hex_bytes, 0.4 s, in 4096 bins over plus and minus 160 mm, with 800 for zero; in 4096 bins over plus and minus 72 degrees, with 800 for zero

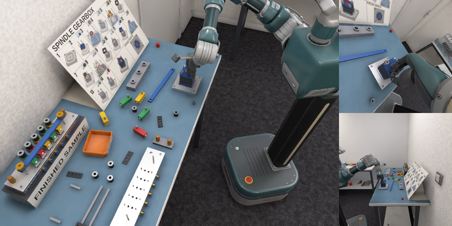R 96 810 841, 1 100 -1, -16 1 99, 7, tips 13 34 124, 23 57 124, 6 57 124, -10 42 57, -22 41 51. Base. Camera 915, 0 79 61, 100 0 0

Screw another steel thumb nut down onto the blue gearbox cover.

8157FC7F6809807D44FFF80F80A8008008008008008008008058127F0800800800800800800
